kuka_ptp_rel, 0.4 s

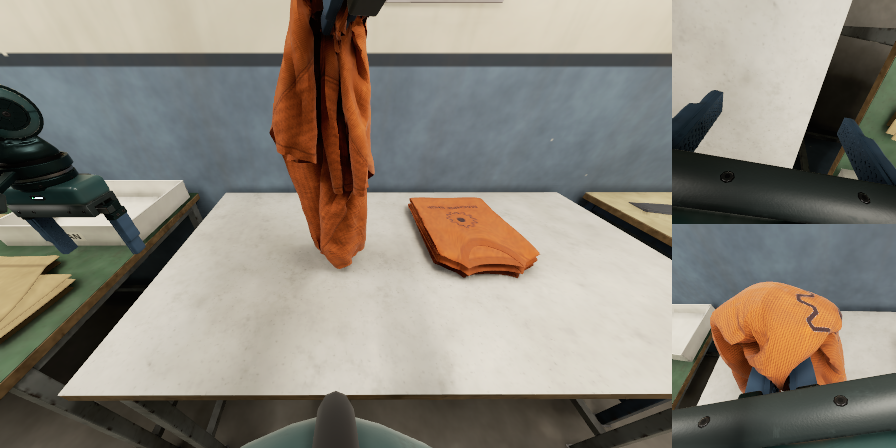R joints 130 23 -81 93 -104 75 -120, 510 2 1322, 85 29 -44, 32 -95 -1, 9. L joints -23 116 28 102 114 -87 23, 408 404 1023, 0 0 -100, 0 100 0, 110. Torso joints 335. Base. Head 0 36. Camera 117 0 1279, 81 0 -59, 0 -100 0

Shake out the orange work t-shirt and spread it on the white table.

R: PTP_REL {A1 3.24, A2 -5.27, A3 2.20, A4 -11.15, A5 -2.22, A6 -3.42, A7 -5.44}
R: GRIP(5.8)
